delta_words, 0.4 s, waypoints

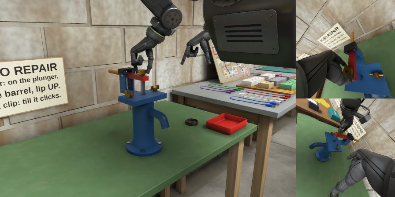R 176 102 859, 0 100 0, -99 0 13, 60, tips 12 -10 103, 13 88 104, 5 36 62, -8 34 55, -18 33 50. L -23 118 785, 0 100 0, 95 0 -33, 15, tips 12 -19 105, 12 -57 106, 5 -36 62, -8 -34 55, -18 -33 50. Base. Camera 414, -1 27 96, 100 2 0

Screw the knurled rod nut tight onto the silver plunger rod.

R right 0 open 1t500500500i500500500m500500500r500500499l499500499 L down 1 away 1 cw 25 close 15t501484496i502514495m500500496r500500497l501500498 B500500500
